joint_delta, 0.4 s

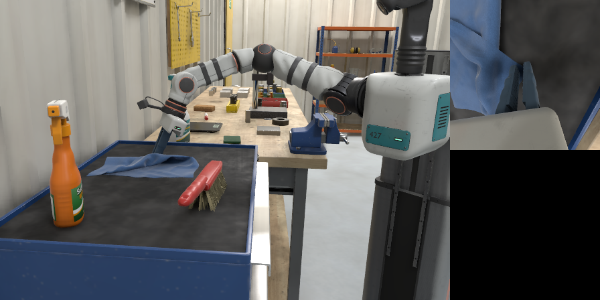R joints -35 121 64 -46 46 -5, 497 -489 977, 38 -13 -91, -34 -94 -1, 12. Torso joints 728. Camera 1052 485 1286, -62 -74 -26, -77 64 1

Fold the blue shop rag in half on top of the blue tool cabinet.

R496511512500492516501
